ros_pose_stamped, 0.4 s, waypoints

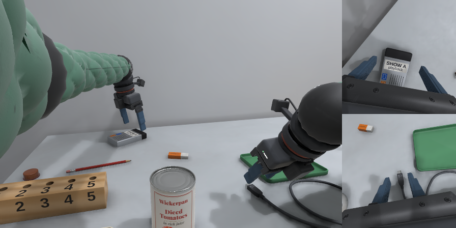R 643 -141 851, 59 -3 -81, -6 -100 0, 42. L 1092 24 859, 7 -19 -98, -95 -32 0, 104. Camera 346 196 1101, 89 -38 -26, -40 -92 -1
right_pose: {position: {x: 0.6427, y: -0.1408, z: 0.8513}, orientation: {x: 0.951, y: -0.028, z: 0.309, w: 0.009}}
right_gripper: {position: 0.0421}
left_pose: {position: {x: 1.0925, y: 0.0245, z: 0.8594}, orientation: {x: 0.809, y: -0.579, z: 0.084, w: 0.060}}
left_gripper: {position: 0.1040}

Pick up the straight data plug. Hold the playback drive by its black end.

right_pose: {position: {x: 0.6423, y: -0.1420, z: 0.8293}, orientation: {x: 0.936, y: -0.032, z: 0.349, w: 0.011}}
right_gripper: {position: 0.0361}
left_pose: {position: {x: 1.1017, y: 0.0058, z: 0.8349}, orientation: {x: 0.808, y: -0.579, z: 0.084, w: 0.060}}
left_gripper: {position: 0.1010}
